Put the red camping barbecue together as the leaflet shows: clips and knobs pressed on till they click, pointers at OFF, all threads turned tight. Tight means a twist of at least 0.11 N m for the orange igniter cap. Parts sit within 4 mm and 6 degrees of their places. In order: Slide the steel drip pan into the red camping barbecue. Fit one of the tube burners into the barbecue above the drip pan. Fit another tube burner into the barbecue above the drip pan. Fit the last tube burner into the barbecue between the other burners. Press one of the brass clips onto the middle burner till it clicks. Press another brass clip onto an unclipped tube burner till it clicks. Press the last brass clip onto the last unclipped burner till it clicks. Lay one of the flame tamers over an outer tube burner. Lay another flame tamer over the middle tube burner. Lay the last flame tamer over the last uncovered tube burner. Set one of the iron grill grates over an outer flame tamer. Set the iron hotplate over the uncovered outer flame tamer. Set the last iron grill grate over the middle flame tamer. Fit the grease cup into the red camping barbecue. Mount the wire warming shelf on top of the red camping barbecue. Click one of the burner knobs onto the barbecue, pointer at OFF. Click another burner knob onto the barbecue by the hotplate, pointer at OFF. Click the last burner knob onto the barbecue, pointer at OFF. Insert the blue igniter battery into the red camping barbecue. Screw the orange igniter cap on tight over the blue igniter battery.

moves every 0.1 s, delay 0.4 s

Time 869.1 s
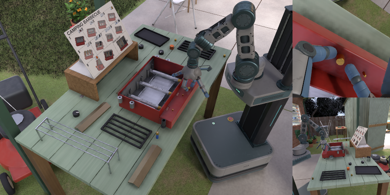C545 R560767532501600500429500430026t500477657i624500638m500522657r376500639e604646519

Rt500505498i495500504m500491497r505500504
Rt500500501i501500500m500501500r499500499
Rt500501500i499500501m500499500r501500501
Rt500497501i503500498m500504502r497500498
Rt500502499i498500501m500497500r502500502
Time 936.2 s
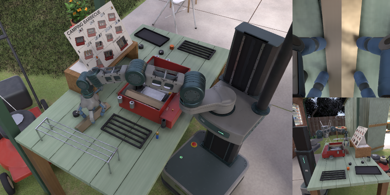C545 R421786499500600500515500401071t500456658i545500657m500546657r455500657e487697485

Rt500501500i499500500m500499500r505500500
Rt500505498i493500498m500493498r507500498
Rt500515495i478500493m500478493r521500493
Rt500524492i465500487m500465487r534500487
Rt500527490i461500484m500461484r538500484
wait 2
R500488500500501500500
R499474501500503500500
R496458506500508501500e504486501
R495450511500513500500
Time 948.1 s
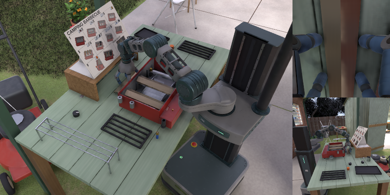C545 R467787570500600500524500403099t500441658i560500658m500559658r442500658e509687522

Rt500505500i495500500m500495500r505500500
Rt500505500i495500500m500495500r505500500
Rt500505500i495500500m500495500r505500500
Rt500505500i495500500m500495500r505500500
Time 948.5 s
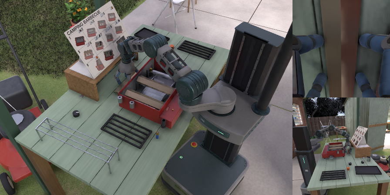C545 R467787570500600500524500403085t500448657i555500658m500552658r446500658e509687522

Rt500505500i495500500m500494500r506500500
Rt500505500i495500500m500494500r506500500
Rt500505500i495500500m500494500r506500500
Rt500501500i495500500m500494500r506500500
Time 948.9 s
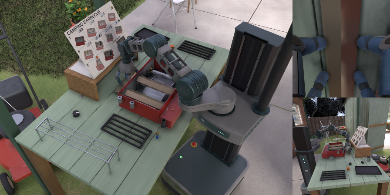C545 R467787570500600500524500403076t500453658i549500658m500548658r452500658e509687522

Ri494500500m500498500r506500500
Rt500502499i499500499m500498499r502500499
Rt500511497i485500496m500484495r516500495
Rt500520494i471500490m500470489r530500489
Rt500527490i461500484m500460483r540500483
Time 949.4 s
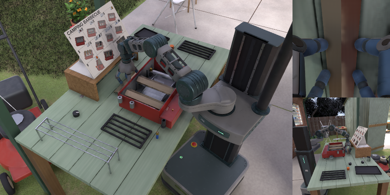C545 R467786570500600500524500403070t500456658i544500658m500545658r456500658e509687522

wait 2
R500489500e502496496
R500475500e504490493
R501459501501500500500
R503450501501501500500
R506446502500507500500
R511447503499513500500
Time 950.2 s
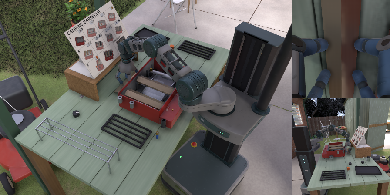C545 R467782570500600500523500403070t500456657i544500658m500545658r457500658e510685521

R517449503499518500500
R523452502500522500500
R529457500500524500500
R533463499500525500500
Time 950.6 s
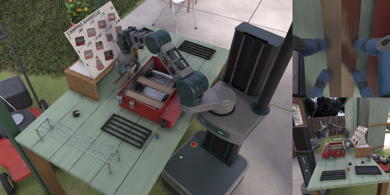C545 R469763571500600501517501401069t500456657i544500658m500545658r457500658e514674517

R536469499500525500500
R537474497499525500500
R539480496499525500500
R541484496499525499500
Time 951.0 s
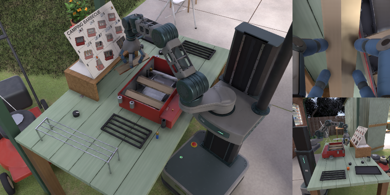C545 R480744572499600501485501401069t500456657i544500658m500545658r457500658e523664513

R542488496500525499500
R542492497500524500500e519493487
R543499497500524500500
R543505497499525500500
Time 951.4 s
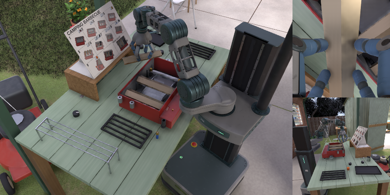C545 R496734571499600501449500414069t500456657i544500658m500545658r457500658e532657507

R541514497499525500500
R536524499500524499500
R526534500500522499500
R516539501500519500500
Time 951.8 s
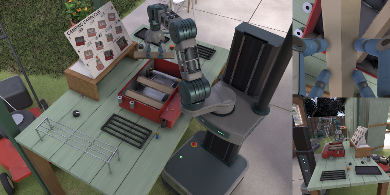C545 R514732570499600501422500438069t500456657i544500658m500545658r457500658e540654502

R507534501500512500500
R502524500
R500512500
R500503500500500500500
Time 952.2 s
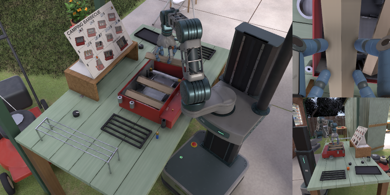C545 R528744570500600501405500468069t500456657i544500658m500545658r457500658e544655504

hold
hold
R500508500
R499516500499500500500
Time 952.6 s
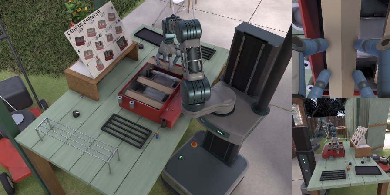C545 R529753570500600501403500475069t500456657i544500658m500545658r457500658e544657506

R499518500
R500516500
R500515499
R500514499
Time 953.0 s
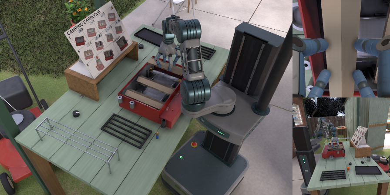C545 R529755570500600500403500475069t500456657i544500658m500545658r457500658e543658507

R500514500
R500512500
R500507500
hold
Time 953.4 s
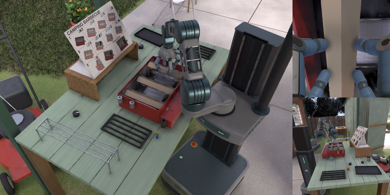C545 R528762570500600500403500475069t500456657i544500658m500545658r457500658e543660510

hold
R500500499i462500484r539500483
Rt500519494i471500490m500470489r529500489
Rt500505498i490500497m500490497r509500497
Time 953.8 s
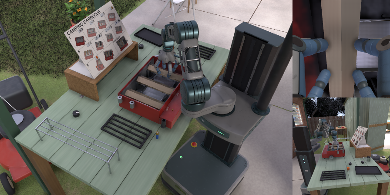C545 R528766570500600500403500476069t500456657i544500658m500545658r457500658e542661511

Rt500495500i504500500m500504500r495500500
Rt500493500i507500500m500506500r492500500
Rt500492501i508500500m500507500r491500500
Rt500496500i505500500r494500500
Rm500502500r498500500
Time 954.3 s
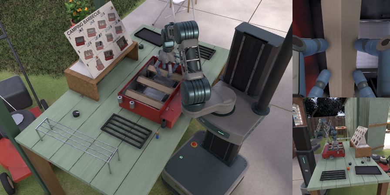C545 R528766570500600500403500475070t500456657i544500658m500545658r457500658e542661511

R501498500t500501500
R500488501r501500500
R500476499
R497470493
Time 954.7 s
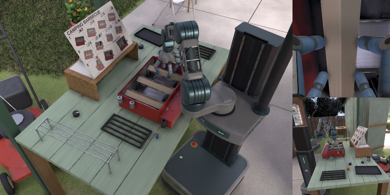C545 R528766570500600500403500475083t500449657i551500657m500551658r449500658e542661511

R493470485t500494500i506500500m500505500r494500500
R484474474t500487500i513500500m500512500r487500500
R476479464i512500500m500512500
R471484459
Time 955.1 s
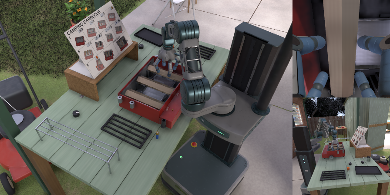C545 R528760569500600500403500476082t500450658i551500657m500551658r449500658e543658507

R468487458
R467492459
R467495458
R467498458
